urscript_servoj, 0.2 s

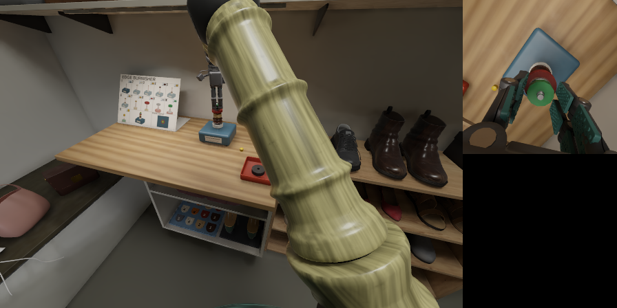R joints 134 -5 -25 65 22 -75 91, 909 -353 201, 0 -1 -100, 92 -38 0, 45. Torso joints 437. Head -27 36. Camera 128 -40 502, 72 -36 -59, -45 -89 0
servoj([2.3461, -0.0846, -0.4435, 1.1285, 0.3763, -1.3045, 1.5936])
rq_move(153)
set_torso([0.437])
set_head([-0.4646, 0.6285])

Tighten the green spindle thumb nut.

servoj([2.3716, -0.0297, -0.3404, 1.1314, 0.2619, -1.2814, 1.1784])
